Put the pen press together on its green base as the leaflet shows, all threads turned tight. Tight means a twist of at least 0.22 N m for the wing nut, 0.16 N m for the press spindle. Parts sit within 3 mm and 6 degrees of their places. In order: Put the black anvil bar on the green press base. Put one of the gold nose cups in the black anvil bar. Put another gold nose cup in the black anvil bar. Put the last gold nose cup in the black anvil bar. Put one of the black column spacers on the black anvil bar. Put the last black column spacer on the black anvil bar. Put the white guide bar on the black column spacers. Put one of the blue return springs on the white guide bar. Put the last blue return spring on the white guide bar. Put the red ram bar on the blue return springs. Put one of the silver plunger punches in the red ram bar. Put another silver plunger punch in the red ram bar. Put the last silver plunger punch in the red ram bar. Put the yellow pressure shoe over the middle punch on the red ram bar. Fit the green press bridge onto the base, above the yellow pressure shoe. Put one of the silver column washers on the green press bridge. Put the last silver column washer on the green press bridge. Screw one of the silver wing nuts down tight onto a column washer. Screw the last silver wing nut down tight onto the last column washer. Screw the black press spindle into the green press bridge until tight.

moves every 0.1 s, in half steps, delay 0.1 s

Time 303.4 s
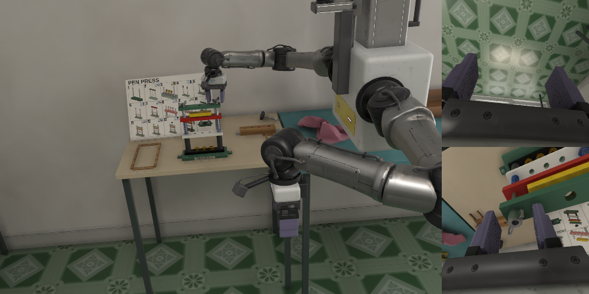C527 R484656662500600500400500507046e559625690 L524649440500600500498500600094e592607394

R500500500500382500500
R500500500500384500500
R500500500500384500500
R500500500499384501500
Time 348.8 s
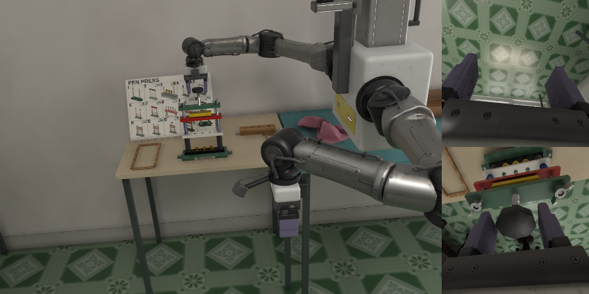C527 R466644661500600500600500502058e544606683 L524649440500600500498500600094e592607394

R500500500500456500500
R500500500500412500500
R500500500500394500500
R500500500500402500460
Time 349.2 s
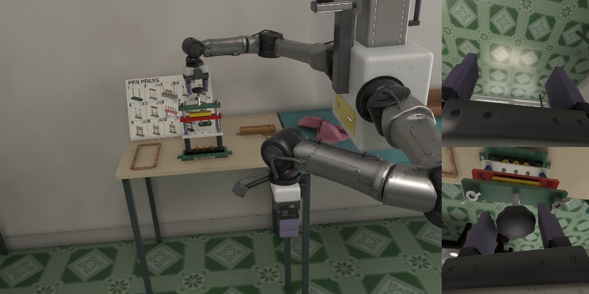C527 R466644661500600500587500550058e544607683 L524649440500600500498500600094e592607394

R500500500500436500460
R500500500500476500460
hold
hold
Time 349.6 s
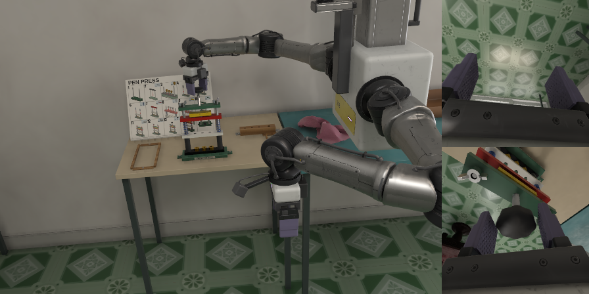C527 R466644661500600500569500572054e544607683 L524649440500600500498500600094e592607394

R500498500500500500460
R498498499500500500490
R498498499500500500490
R498498499500508500490
R498500499500548500500
